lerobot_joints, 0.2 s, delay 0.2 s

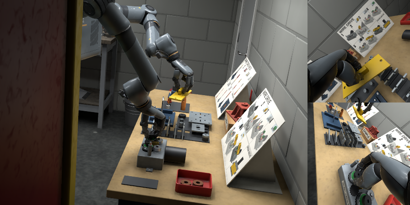R joints 106 53 -137 105 -137 -2 -117, 483 -126 937, 0 0 -100, 57 82 0, 18, tips 16 30 123, 25 65 125, 6 63 124, -13 40 64. L joints 49 84 -72 136 33 -59 81, 507 192 1044, 0 0 -100, -100 5 0, 7, tips 17 -34 123, 24 -57 125, 6 -57 124, -14 -43 56. Torso joints 775. Base. Camera 928 -1528 1534, -29 91 -30, 94 33 10
{"right_j1.pos": 106.3, "right_j2.pos": 53.0, "right_j3.pos": -137.5, "right_j4.pos": 104.9, "right_j5.pos": -137.3, "right_j6.pos": -2.1, "right_j7.pos": -116.7, "right_grip.pos": 19, "right_thumb_x.pos": 16.4, "right_thumb_y.pos": 29.8, "right_thumb_z.pos": 123.2, "right_index_x.pos": 25.2, "right_index_y.pos": 65.1, "right_index_z.pos": 124.6, "right_middle_x.pos": 5.6, "right_middle_y.pos": 63.1, "right_middle_z.pos": 124.4, "right_ring_x.pos": -13.2, "right_ring_y.pos": 40.2, "right_ring_z.pos": 64.3, "left_j1.pos": 49.5, "left_j2.pos": 83.7, "left_j3.pos": -72.2, "left_j4.pos": 136.1, "left_j5.pos": 32.9, "left_j6.pos": -59.3, "left_j7.pos": 80.6, "left_grip.pos": 7, "left_thumb_x.pos": 17.1, "left_thumb_y.pos": -33.6, "left_thumb_z.pos": 123.0, "left_index_x.pos": 24.4, "left_index_y.pos": -57.5, "left_index_z.pos": 124.9, "left_middle_x.pos": 5.6, "left_middle_y.pos": -57.0, "left_middle_z.pos": 124.5, "left_ring_x.pos": -13.6, "left_ring_y.pos": -43.3, "left_ring_z.pos": 55.8, "t1.pos": 774.6, "forward.pos": 0.0, "left.pos": 0.0, "turn_left.pos": 0.0}

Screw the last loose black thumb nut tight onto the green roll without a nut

{"right_j1.pos": 86.6, "right_j2.pos": 65.5, "right_j3.pos": -110.5, "right_j4.pos": 115.6, "right_j5.pos": -142.0, "right_j6.pos": 36.2, "right_j7.pos": -100.1, "right_grip.pos": 2, "right_thumb_x.pos": 19.6, "right_thumb_y.pos": 51.5, "right_thumb_z.pos": 116.1, "right_index_x.pos": 24.1, "right_index_y.pos": 53.3, "right_index_z.pos": 121.2, "right_middle_x.pos": 5.6, "right_middle_y.pos": 52.8, "right_middle_z.pos": 120.0, "right_ring_x.pos": -13.2, "right_ring_y.pos": 40.2, "right_ring_z.pos": 59.6, "left_j1.pos": 49.7, "left_j2.pos": 84.2, "left_j3.pos": -72.0, "left_j4.pos": 136.4, "left_j5.pos": 33.5, "left_j6.pos": -59.3, "left_j7.pos": 80.4, "left_grip.pos": 0, "left_thumb_x.pos": 23.5, "left_thumb_y.pos": -72.6, "left_thumb_z.pos": 102.9, "left_index_x.pos": 22.4, "left_index_y.pos": -34.1, "left_index_z.pos": 113.7, "left_middle_x.pos": 5.6, "left_middle_y.pos": -38.8, "left_middle_z.pos": 114.3, "left_ring_x.pos": -13.4, "left_ring_y.pos": -43.4, "left_ring_z.pos": 55.8, "t1.pos": 771.4, "forward.pos": 0.0, "left.pos": 0.0, "turn_left.pos": 0.0}
